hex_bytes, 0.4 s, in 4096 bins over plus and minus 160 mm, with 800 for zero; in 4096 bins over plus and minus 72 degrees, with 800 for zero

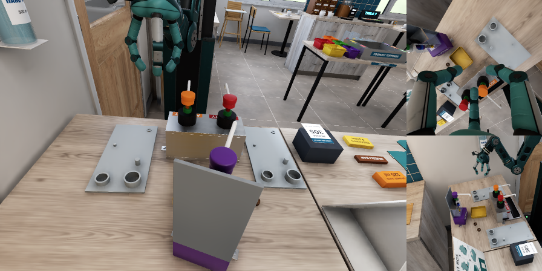R -87 175 450, 0 98 -21, -23 20 95, 53, tips 0 -35 152, 30 17 153, -30 17 152. Base. Camera 505, 6 62 78, 100 -10 0

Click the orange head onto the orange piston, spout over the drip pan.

done
